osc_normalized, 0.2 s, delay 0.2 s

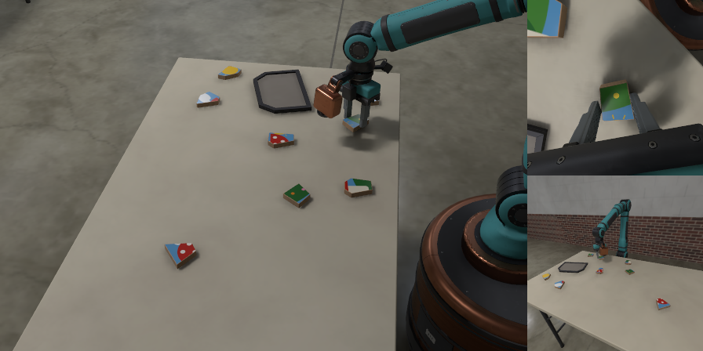R 527 35 809, 0 0 -100, -89 45 0, 45. Camera 210 1462 1777, 30 -72 -63, -93 -37 -1

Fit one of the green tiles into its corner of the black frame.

[0.241, -0.054, 0.088, 0.002, 0.000, -0.194, 0.36]
